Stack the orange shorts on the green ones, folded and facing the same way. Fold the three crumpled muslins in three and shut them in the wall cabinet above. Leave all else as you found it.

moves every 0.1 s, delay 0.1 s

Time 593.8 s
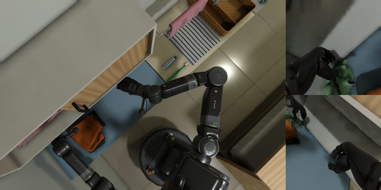C583 R477750293465593514414462535024t515527624i521566625m504567625r487567622l473570609e591719300 L371771246461590516557538428036t515478624i521428625m504428625r487428622l473425609e451753160

L496510504498500498500
L497510502
L499510501499500500500
L500510499
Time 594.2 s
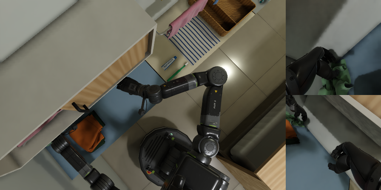C583 R477750293465593514414462535024t515527624i521566625m504567625r487567622l473570609e591719300 L369776248463592514558535426036t515478624i521428625m504428625r487428622l473425609e452749165

L500509499
L500509499
L500508499
L501508499
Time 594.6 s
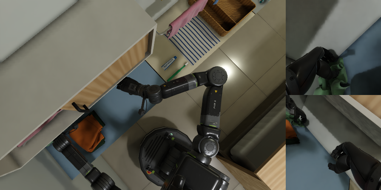C583 R477750293465593514414462535024t515527624i521566625m504567625r487567622l473570609e591719300 L368781249463592513558534426036t515478624i521428625m504428625r487428622l473425609e452749166

L501508499
L500508499
L500506499
L501504498
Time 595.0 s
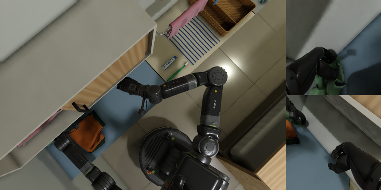C583 R477750293465593514414462535024t515527624i521566625m504567625r487567622l473570609e591719300 L368784249463592513558534426036t515478624i521428625m504428625r487428622l473425609e453749167

hold
hold
hold
Lt502502501 B497498495
Lt502503501 B488492482
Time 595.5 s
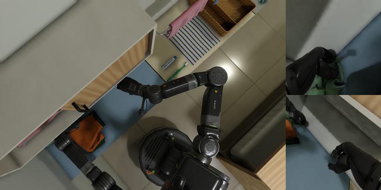C583 R477750293465593514414462535024t515527624i521566625m504567625r487567622l473570609e591719300 L369785249463592513558534426035t514477624i521428625m504428625r487428622l473425609e453749167

B476483465
Lt507505501 B465476450
L508501500500500500500t508506501 B458472440
L505502499t509506501 B456471437
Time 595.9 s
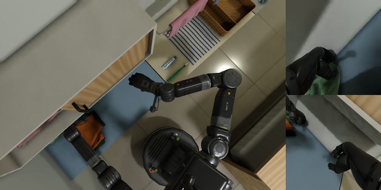C583 R499750299467593517418463543024t515527624i521566625m504567625r487567622l473570609e614719297 L387785266464592517551534421033t511476624i521428625m504428625r487428622l473425609e464749177

B460474443
Lt506504501 B468480455
B480487472
Lt503503501
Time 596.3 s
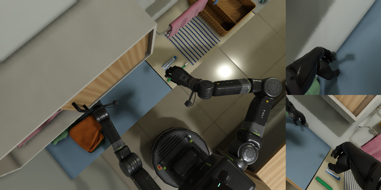C583 R545750308469592522426462556024t515527624i521566625m504567625r487567622l473570609e655719286 L429784293467592522537534414037t517479624i521428625m504428625r487428622l473425609e488749192

Lt502503500
hold
Lt498501500
Lt497502501
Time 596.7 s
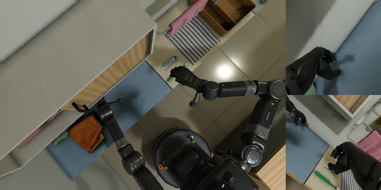C583 R548750308470593523427462557024t515527624i521566625m504567625r487567622l473570609e659718284 L432784296468592523536534413037t520480624i521428625m504428625r487428622l473425609e491749194

Lt496502501
Lt497502501
Lt497502500
Lt496502500
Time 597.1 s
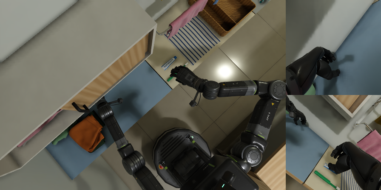C583 R548750308470593523427462557024t515527624i521566625m504567625r487567622l473570609e660719284 L433784296468592523536534413036t517479625i521428625m504428625r487428622l473425609e491749194

hold
L500499499
L498493495501497499500t497503500
L494484490502494499500
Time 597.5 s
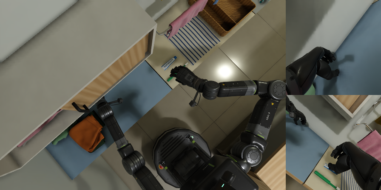C583 R548750308470593523427462557024t515527624i521566625m504567625r487567622l473570609e660719284 L432784296468592523536534413035t515478624i521428625m504428625r487428622l473425609e491749194

L491480487503492499500t501500500
L491481487503492498500t502498500
L489485486503492498500
L487488486502493498500
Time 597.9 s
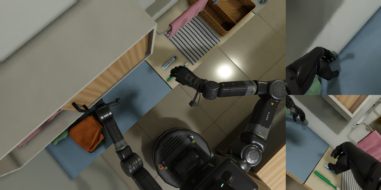C583 R548750308470593523427462557024t515527624i521566625m504567625r487567622l473570609e660719284 L429778292468592523545536418037t514480624i521428625m504428625r487428622l473425609e489751191

L486490486501493498500
L484490485501493499500
L484491484501493499500
L483492483501493498500
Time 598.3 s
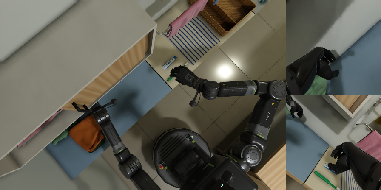C583 R548750308470593523427462557024t515527624i521566625m504567625r487567622l473570609e660719284 L423774286468592522555537425036t515479624i521428625m504428625r487428622l473425609e486751188

L483493483502493498500
L483494483502493498500
L483496484501493499500
L482496484501494499500
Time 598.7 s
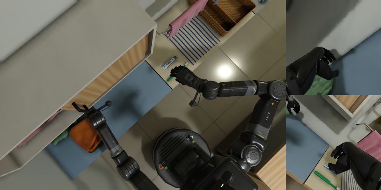C583 R548750308470593523427462557024t515527624i521566625m504567625r487567622l473570609e660719284 L416771280469593520563536432036t515479624i521428625m504428625r487428622l473425609e484751186

L483498484501494499500
L483498484501494499500
L483498485501494499500
L482497485502494499500
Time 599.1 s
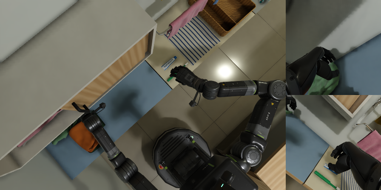C583 R548750308470593523427462557024t515527624i521566625m504567625r487567622l473570609e660719284 L408771274468593519570536438036t515479624i521428625m504428625r487428622l473425609e482750184

L487498489501495499500
hold
hold
hold
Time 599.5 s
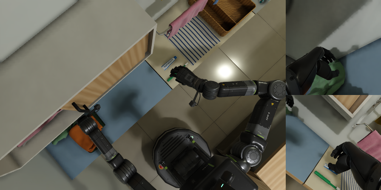C583 R548750308470593523427462557024t515527624i521566625m504567625r487567622l473570609e660719284 L403770269469593518574536443036t515479624i521428625m504428625r487428622l473425609e480748183

hold
L500500498
hold
hold
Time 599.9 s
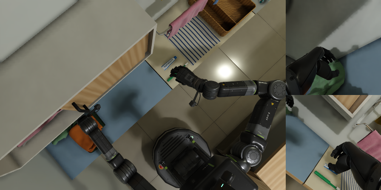C583 R548750308470593523427462557024t515527624i521566625m504567625r487567622l473570609e660719284 L403770269468593518574536443036t515479624i521428625m504428625r487428622l473425609e480748183

hold
L493502494
L487505490
L484507488500499500500
L486506489
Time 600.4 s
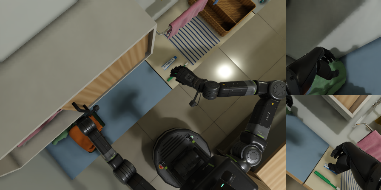C583 R548750308470593523427462557024t515527624i521566625m504567625r487567622l473570609e660719284 L400772268468593517574536443036t515479624i521428625m504428625r487428622l473425609e480747183

L488506490500499499500
L491507492
L494507494
L496507496
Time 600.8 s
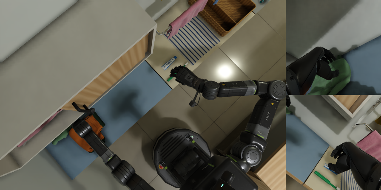C583 R548750308470593523427462557024t515527624i521566625m504567625r487567622l473570609e660719284 L395775264469594517575535444036t515479624i521428625m504428625r487428622l473425609e479745182

L497507497
L498508498
L498508498500500500500
L499508497
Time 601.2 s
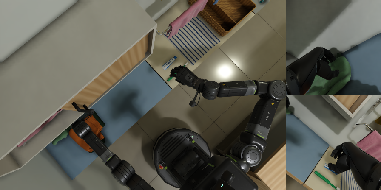C583 R548750308470593523427462557024t515527624i521566625m504567625r487567622l473570609e660719284 L393779263469594517575535444036t515479624i521428625m504428625r487428622l473425609e479744183

L499508497
L499510497
L500509499
L501509498
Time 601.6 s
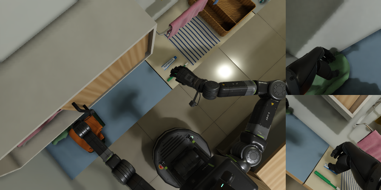C583 R548750308470593523427462557024t515527624i521566625m504567625r487567622l473570609e660719284 L392783263469594517575535444036t515479624i521428625m504428625r487428622l473425609e479743184

hold
L501503498
hold
Lt500502500
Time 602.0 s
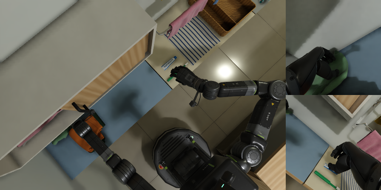C583 R548750308470593523427462557024t515527624i521566625m504567625r487567622l473570609e660719284 L392785263469594517575535444035t515477624i521428625m504428625r487428622l473425609e479743184

L501503499
L505503504500501500500
L510503509500503500500t501502501
L514502512500504500500
